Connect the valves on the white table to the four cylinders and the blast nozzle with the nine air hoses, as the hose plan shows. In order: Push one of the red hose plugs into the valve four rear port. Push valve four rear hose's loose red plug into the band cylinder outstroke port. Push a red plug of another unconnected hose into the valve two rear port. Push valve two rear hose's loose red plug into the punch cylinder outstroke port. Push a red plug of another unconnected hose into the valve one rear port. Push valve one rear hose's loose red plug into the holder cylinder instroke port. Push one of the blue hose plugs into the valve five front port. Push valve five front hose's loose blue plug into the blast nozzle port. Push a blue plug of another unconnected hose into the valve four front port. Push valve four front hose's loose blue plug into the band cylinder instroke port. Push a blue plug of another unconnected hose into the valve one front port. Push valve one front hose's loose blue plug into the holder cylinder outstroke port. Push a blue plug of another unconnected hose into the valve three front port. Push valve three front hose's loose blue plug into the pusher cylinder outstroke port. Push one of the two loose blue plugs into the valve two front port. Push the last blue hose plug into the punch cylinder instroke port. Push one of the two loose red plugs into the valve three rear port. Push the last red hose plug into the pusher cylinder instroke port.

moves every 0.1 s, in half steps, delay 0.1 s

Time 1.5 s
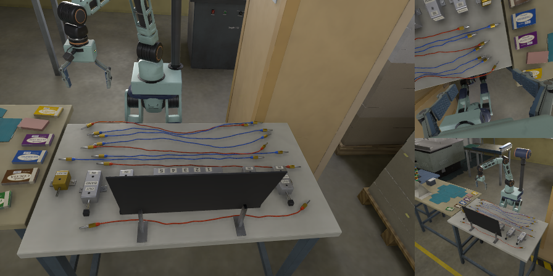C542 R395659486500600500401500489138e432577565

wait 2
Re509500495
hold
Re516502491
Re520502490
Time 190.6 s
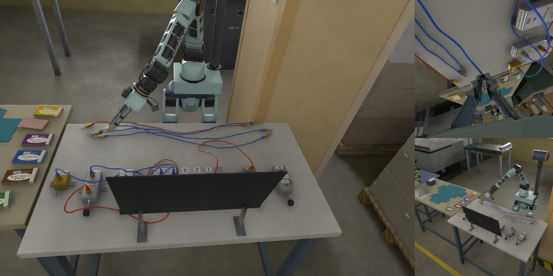C542 R423682462442579481514487402010e491588549

R557420480496514470500
R564424476495514468500
R571438473495514466500
R579460471495514468500
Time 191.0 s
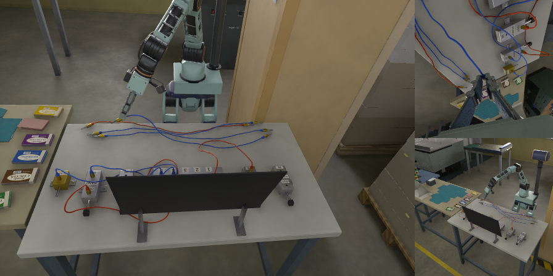C542 R436665457459590483500481402010e489586552

R590482466495514468500
R596496464495514468500
R596500464498514470500
R596500464496514470500
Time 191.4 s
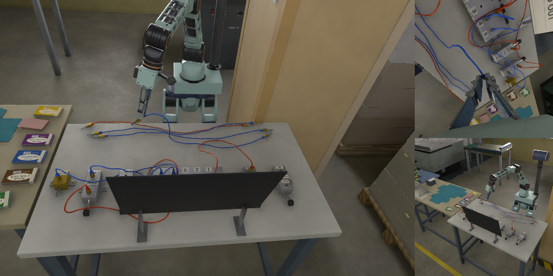C542 R455659450479596483484479403010e488589548

R596502464496514470500
R596500464495514468500
R594500465495514468500
R596500464493514469500
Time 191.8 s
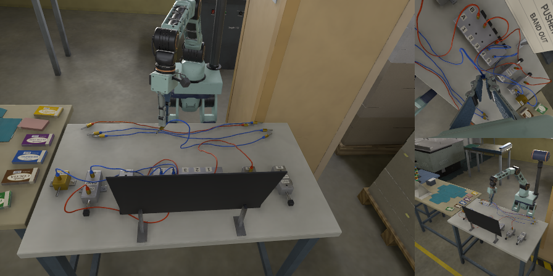C542 R476659442499598481469482407010e489592542

R596500464493514469500
R594498465496514470500
R594500465496514470500
R592512465495514468500
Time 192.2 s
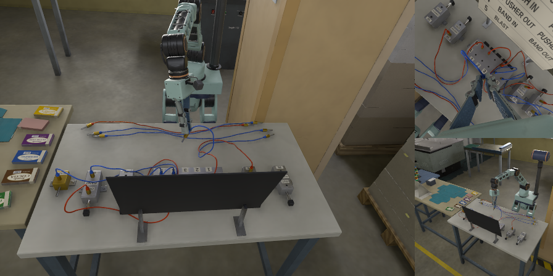C542 R497659434519595476456487411010e490595538

R582530468493516467500
R559556475494514471500
R534578486495512476500
R515590494497508482500
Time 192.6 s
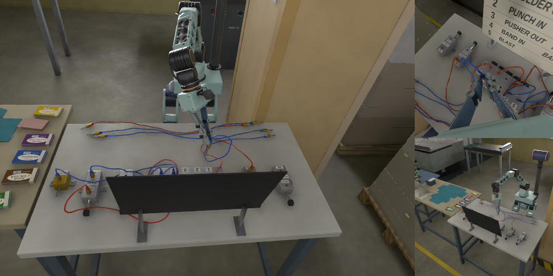C542 R514666427537588469444495417010e490597536

R503588497496506487500
R498574499497504490500
R498554501498502494500
R499534502
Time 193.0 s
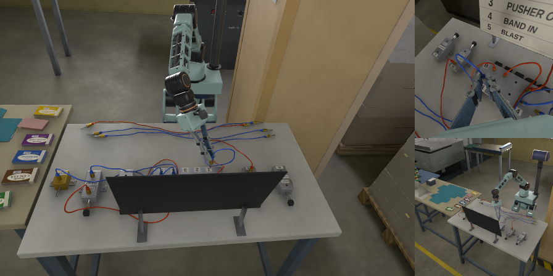C542 R516684426545582465440499420010e486600534

hold
R500502500
hold
hold
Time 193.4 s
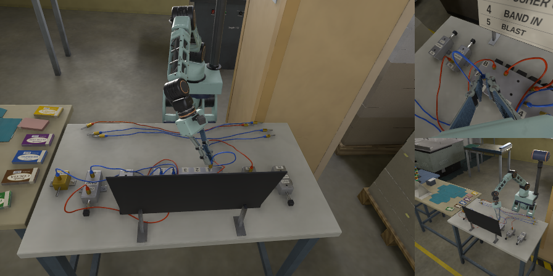C542 R516688426546582465439500420010e485601533

hold
R499504498502502499500
R501510496
R501514496501500498500
R501512496501500498500
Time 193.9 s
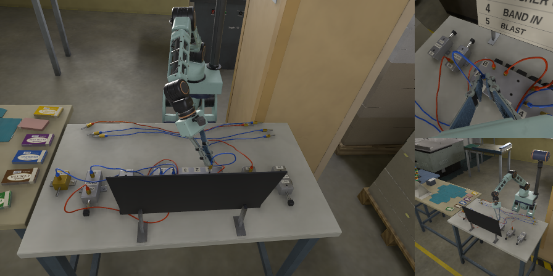C542 R516689426546582465439501421010e485601533

R499512496
R501512498
R500512500
R500512500
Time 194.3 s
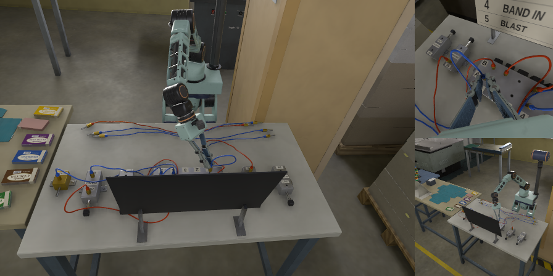C542 R517692425546582466439502421010e484603531

R500516500e505504496
R500520500
R500522500
R498526501
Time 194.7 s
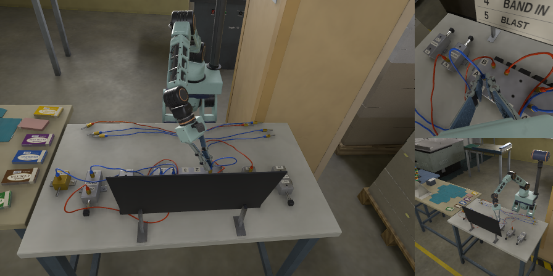C542 R517695425547581466439502421010e485604530

R498532501
R498534501
R498538501
R498548501
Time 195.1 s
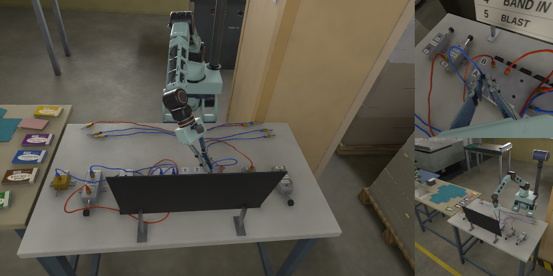C542 R517697425548580464439501421010e483605530

R498554501
R498562501
R498560501
R498556501
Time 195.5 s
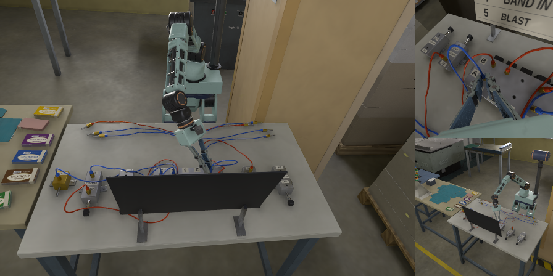C542 R517699425548579463439500421010e482606529

R498552501
R498550501
R498534501
R498516501
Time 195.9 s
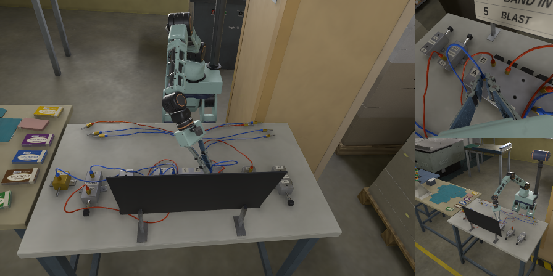C542 R517700425549579463439500421010e482606529

R498504501
R498494501
R498494501
hold
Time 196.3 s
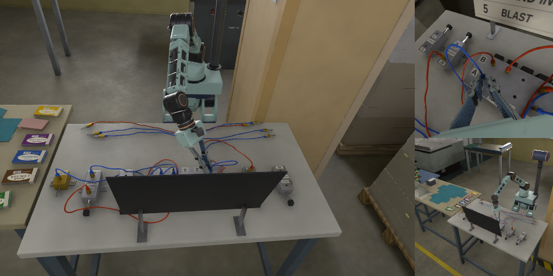C542 R517700425547582466439502421010e484606529

hold
R500498500
hold
hold
hold
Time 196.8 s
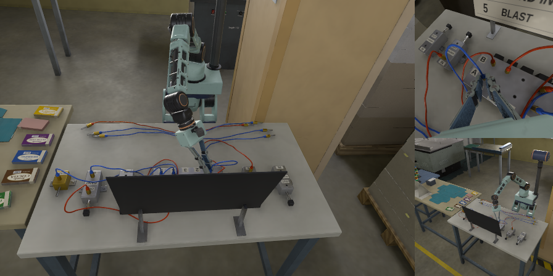C542 R517700425546582466439502421010e484606529

R500500500
hold
hold
hold
R500500500500500500513
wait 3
R499496502
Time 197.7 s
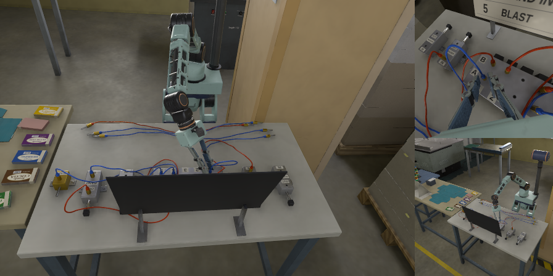C542 R517700425546582466439502421023e484606529

R490480507
R479460514500502500516
R474442524504504499500
R477432529508506500500
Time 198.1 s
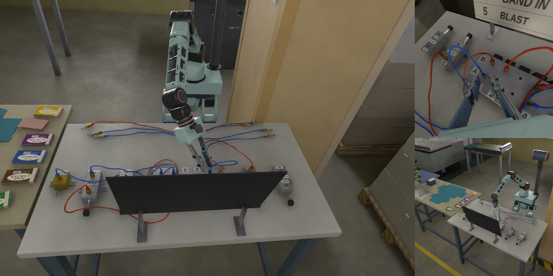C542 R514696426546582465438502421026e483603531

R492434529516512499500
R510438528525518499500
R522444527529522500500
R526450526529524500500
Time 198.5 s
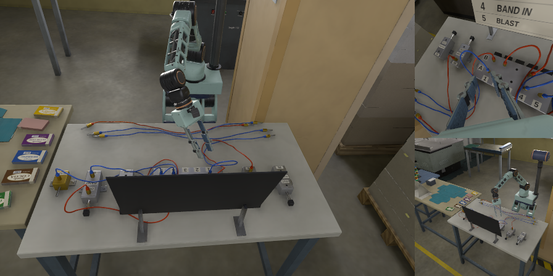C542 R513681433544585471431511428040e486597537

R528458525529524498500
R531464529530522498500
R537474533530522498500
R544486539529524500500
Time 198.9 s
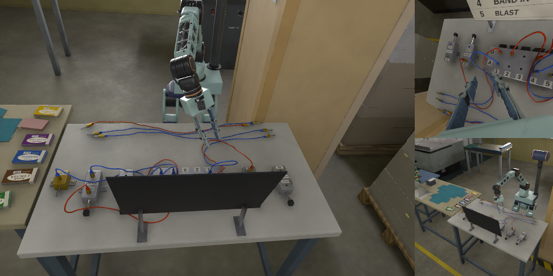C542 R519671439541590482420525446040e492596538

R550494544529522500500
R553498547529522498500
R552500545529522498500
R553500547529522498500
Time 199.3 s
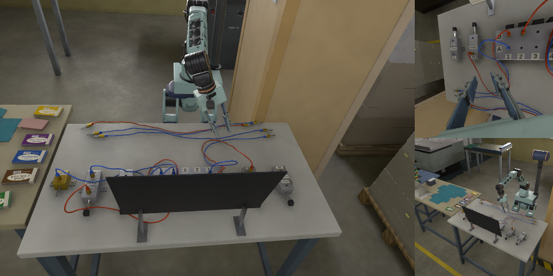C542 R529669448539592495412536468040e498595539

R553500547529522498500
R553500547529524498500
R551500548529524498500
R551502548530522498500
